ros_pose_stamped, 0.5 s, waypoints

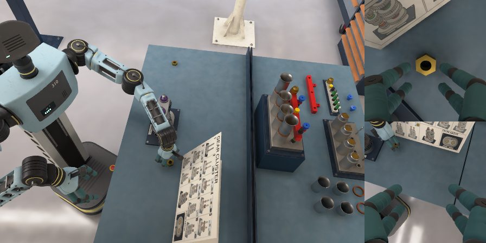R 503 -219 1164, 37 34 -86, 66 -75 -1, 70, tips 19 -43 130, 19 43 131, -19 43 131, -19 -42 131. L 606 125 886, -1 0 -100, -16 -99 0, 42, tips 19 29 131, 19 -29 131, -19 -30 131, -19 30 131. Base. Camera 930 -373 2113, -25 49 -83, 87 50 3
right_pose: {position: {x: 0.5027, y: -0.2187, z: 1.1639}, orientation: {x: -0.904, y: -0.339, z: -0.243, w: 0.097}}
right_gripper: {position: 0.0697}
right_thumb: {thumb_x: 0.0186, thumb_y: -0.0429, thumb_z: 0.1304}
right_index: {index_x: 0.0186, index_y: 0.0430, index_z: 0.1309}
right_middle: {middle_x: -0.0186, middle_y: 0.0426, middle_z: 0.1309}
right_ring: {ring_x: -0.0186, ring_y: -0.0424, ring_z: 0.1308}
left_pose: {position: {x: 0.6063, y: 0.1248, z: 0.8865}, orientation: {x: -0.997, y: 0.081, z: 0.003, w: 0.002}}
left_gripper: {position: 0.0422}
left_thumb: {thumb_x: 0.0185, thumb_y: 0.0293, thumb_z: 0.1309}
left_index: {index_x: 0.0186, index_y: -0.0291, index_z: 0.1309}
left_middle: {middle_x: -0.0186, middle_y: -0.0300, middle_z: 0.1309}
left_ring: {ring_x: -0.0186, ring_y: 0.0297, ring_z: 0.1307}
base: {forward: 0.0000, left: 0.0000, turn_left: 0.000}

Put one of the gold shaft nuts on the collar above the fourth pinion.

right_pose: {position: {x: 0.5021, y: -0.2188, z: 1.1641}, orientation: {x: -0.904, y: -0.339, z: -0.243, w: 0.097}}
right_gripper: {position: 0.0701}
right_thumb: {thumb_x: 0.0186, thumb_y: -0.0436, thumb_z: 0.1304}
right_index: {index_x: 0.0186, index_y: 0.0439, index_z: 0.1309}
right_middle: {middle_x: -0.0186, middle_y: 0.0424, middle_z: 0.1309}
right_ring: {ring_x: -0.0186, ring_y: -0.0435, ring_z: 0.1308}
left_pose: {position: {x: 0.6058, y: 0.1249, z: 0.8748}, orientation: {x: -0.997, y: 0.081, z: 0.001, w: 0.002}}
left_gripper: {position: 0.0128}
left_thumb: {thumb_x: 0.0185, thumb_y: 0.0154, thumb_z: 0.1287}
left_index: {index_x: 0.0186, index_y: -0.0106, index_z: 0.1278}
left_middle: {middle_x: -0.0186, middle_y: -0.0119, middle_z: 0.1280}
left_ring: {ring_x: -0.0186, ring_y: 0.0126, ring_z: 0.1277}
base: {forward: 0.0001, left: 0.0000, turn_left: 0.000}
